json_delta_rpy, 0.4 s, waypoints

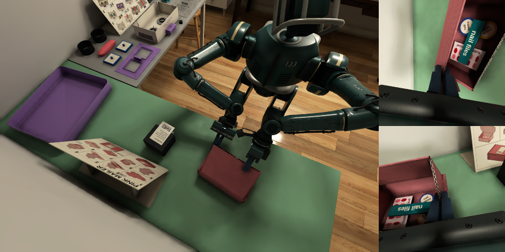R 538 -60 888, 91 -1 -42, 1 -100 4, 2. L 566 99 954, 61 1 -79, -79 3 -61, 6. Base. Camera 849 40 1720, -38 -28 -88, -53 85 -4

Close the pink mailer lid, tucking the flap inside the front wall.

{"right": {"position": {"x": -1.2, "y": 0.5, "z": 1.0}, "rotation": {"roll": 0.5, "pitch": 0.1, "yaw": 1.0}, "grip": 0.12}, "left": {"position": {"x": 0.8, "y": 0.9, "z": -4.1}, "rotation": {"roll": 0.0, "pitch": 0.6, "yaw": 0.4}, "grip": 0.14}, "base": {"forward": -0.1, "left": 0.1, "turn_left": 0.0}}
